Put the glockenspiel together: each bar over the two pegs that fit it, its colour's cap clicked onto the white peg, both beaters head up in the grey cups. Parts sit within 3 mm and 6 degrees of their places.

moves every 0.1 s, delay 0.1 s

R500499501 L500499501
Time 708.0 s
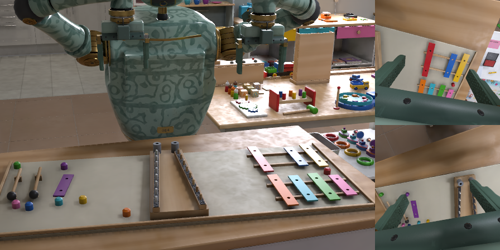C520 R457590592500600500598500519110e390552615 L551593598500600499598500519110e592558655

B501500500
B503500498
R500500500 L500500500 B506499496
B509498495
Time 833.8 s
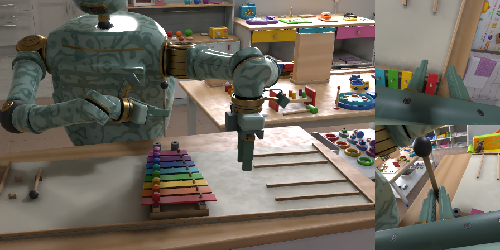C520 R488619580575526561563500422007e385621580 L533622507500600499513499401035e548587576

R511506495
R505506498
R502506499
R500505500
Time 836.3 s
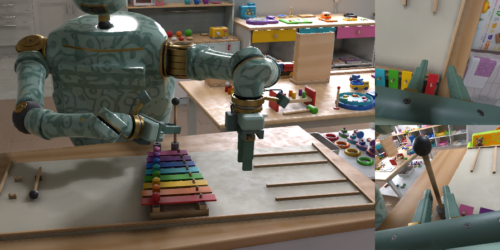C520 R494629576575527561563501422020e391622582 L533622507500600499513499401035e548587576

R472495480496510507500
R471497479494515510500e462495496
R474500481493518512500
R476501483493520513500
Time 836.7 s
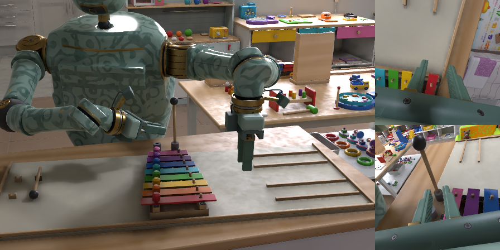C520 R483627568579537548551501414020e379620580 L533622507500600499513499401035e548587576

R476501483494520514500
R475501483496520514500
R474502483497520515500
R473502483498520515500
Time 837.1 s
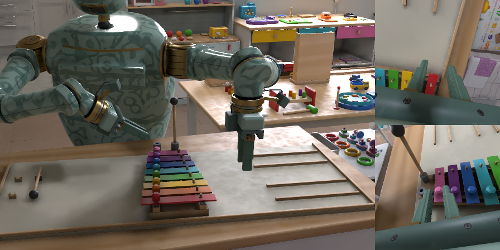C520 R473627560580556520523500403020e364613579 L533622507500600499513499401035e548587576

R473502484499520515500
R473503484501520515500
R473503484502520515500
R473503485503519515500
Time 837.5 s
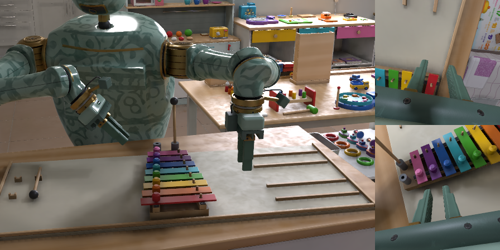C520 R461629552568573496493501400020e356602579 L533622507500600499513499401035e548587576

R472503485504519516503
R471503485505520515500
R472503486505520514500
R472503487506519514500
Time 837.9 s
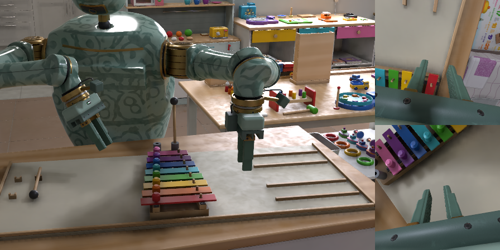C520 R448630545547587483464501407023e355591579 L533622507500600499513499401035e548587576

R472503488508519514500
R472503489509520513500
R472504489509520512500
R472504489510520511500
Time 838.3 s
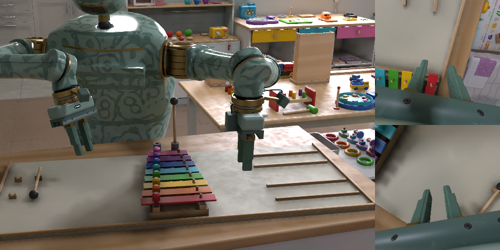C520 R436632539523596483438501421023e357583579 L533622507500600499513499401035e548587576

R473504489511520510500
R474504490512519509500
R473504490512519509500
R474504491513519508500
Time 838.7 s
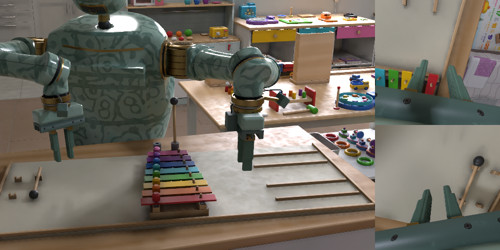C520 R424634534505600495417501444023e361579578 L533622507500600499513499401035e548587576

R475504491513519507500
R476504491513519506500
R479504492512517505500
R484503495509512503500
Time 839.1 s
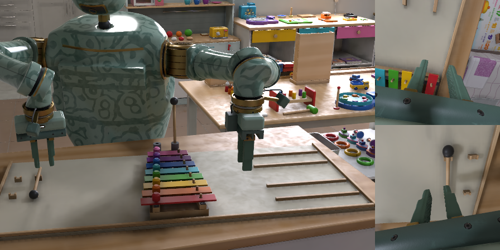C520 R413636530495599515405500470023e368579577 L533622507500600499513499401035e548587576

R490501497505507502500
R495500499502504501500
R499500500
hold
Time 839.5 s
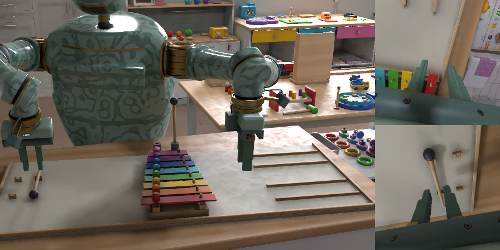C520 R408636528495597525401500483023e373580576 L533622507500600499513499401035e548587576

hold
R500504504
R499509508
R498515512
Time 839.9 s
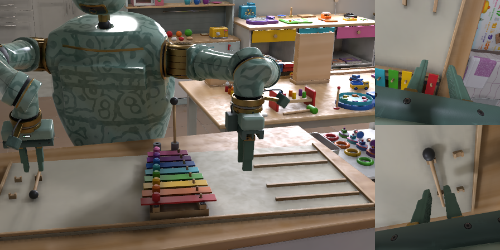C520 R408638529495597525401499483023e372580576 L533622507500600499513499401035e548587576

R498519515
R499518513
R499514508
R500511504
